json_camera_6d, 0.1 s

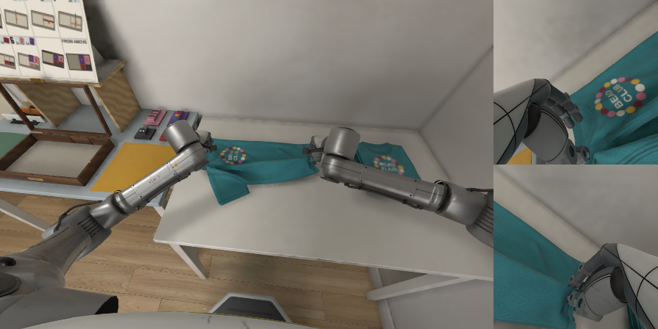R 250 -17 762, 1 61 79, 10 -79 61, 0, tips 19 51 131, 25 61 136, 5 58 135, -11 55 132. L -156 -38 787, 0 61 79, -10 79 -61, 37, tips 14 -24 134, 25 -77 135, 6 -77 135, -11 -76 132. Base. Head 6 50. Camera 660, 0 -63 -77
{"right": {"position": [0.250, -0.017, 0.762], "rotation": [-0.995, -0.073, 0.063, 0.097, -0.789, 0.606], "gripper": 0.000, "thumb": [0.019, 0.051, 0.131], "index": [0.025, 0.061, 0.136], "middle": [0.005, 0.058, 0.135], "ring": [-0.011, 0.055, 0.132]}, "left": {"position": [-0.156, -0.038, 0.787], "rotation": [0.995, 0.074, -0.062, -0.096, 0.790, -0.606], "gripper": 0.037, "thumb": [0.014, -0.024, 0.134], "index": [0.025, -0.077, 0.135], "middle": [0.006, -0.077, 0.135], "ring": [-0.011, -0.076, 0.132]}, "base": [0.000, 0.000, 0.000], "head": [0.104, 0.881]}

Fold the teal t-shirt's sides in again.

{"right": {"position": [0.250, -0.017, 0.762], "rotation": [-0.995, -0.073, 0.063, 0.097, -0.789, 0.606], "gripper": 0.000, "thumb": [0.022, 0.080, 0.113], "index": [0.021, 0.037, 0.123], "middle": [0.005, 0.047, 0.129], "ring": [-0.011, 0.055, 0.132]}, "left": {"position": [-0.149, -0.024, 0.790], "rotation": [0.995, 0.073, -0.061, -0.096, 0.789, -0.606], "gripper": 0.040, "thumb": [0.014, -0.023, 0.134], "index": [0.025, -0.078, 0.135], "middle": [0.006, -0.079, 0.135], "ring": [-0.011, -0.079, 0.132]}, "base": [0.000, 0.000, 0.000], "head": [0.104, 0.881]}
